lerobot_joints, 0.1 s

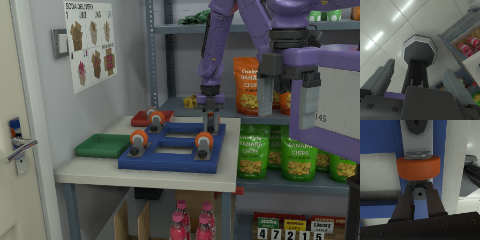R joints 158 8 -73 139 46 -37 -153, 153 -512 58, 0 0 -100, -85 52 0, 25. L joints 143 29 72 112 104 101 -138, 356 47 265, 0 0 -100, 0 -100 0, 94. Torso joints 733. Base. Camera 822 514 447, -45 -85 -28, -88 48 -3
{"right_j1.pos": 157.9, "right_j2.pos": 8.3, "right_j3.pos": -72.7, "right_j4.pos": 138.8, "right_j5.pos": 46.5, "right_j6.pos": -37.1, "right_j7.pos": -153.4, "right_grip.pos": 27, "left_j1.pos": 142.9, "left_j2.pos": 28.9, "left_j3.pos": 71.6, "left_j4.pos": 112.2, "left_j5.pos": 104.4, "left_j6.pos": 101.3, "left_j7.pos": -138.2, "left_grip.pos": 100, "t1.pos": 733.3, "forward.pos": 0.0, "left.pos": 0.0, "turn_left.pos": 0.0}

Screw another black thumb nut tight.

{"right_j1.pos": 157.9, "right_j2.pos": 8.2, "right_j3.pos": -72.7, "right_j4.pos": 138.7, "right_j5.pos": 46.4, "right_j6.pos": -37.4, "right_j7.pos": -153.2, "right_grip.pos": 0, "left_j1.pos": 143.0, "left_j2.pos": 28.9, "left_j3.pos": 71.6, "left_j4.pos": 112.3, "left_j5.pos": 104.4, "left_j6.pos": 101.3, "left_j7.pos": -138.2, "left_grip.pos": 100, "t1.pos": 733.4, "forward.pos": 0.0, "left.pos": 0.0, "turn_left.pos": 0.0}
